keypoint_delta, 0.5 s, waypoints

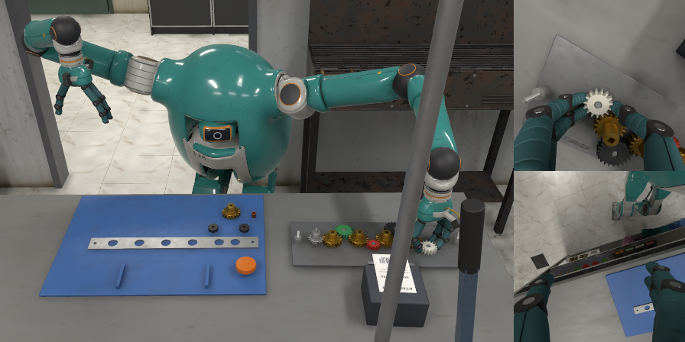R -482 691 1299, 0 100 0, 97 0 -25, 126, tips 0 -75 146, 12 74 147, -12 74 147. L 413 871 962, 3 100 -1, -90 3 -43, 32, tips 0 24 145, 12 -26 146, -12 -24 147. Base. Camera 902, 0 56 83, 100 0 0

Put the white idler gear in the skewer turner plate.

R500500500i500500500m500500500 L500500500513500506486501493t500491497i500509497m500506498
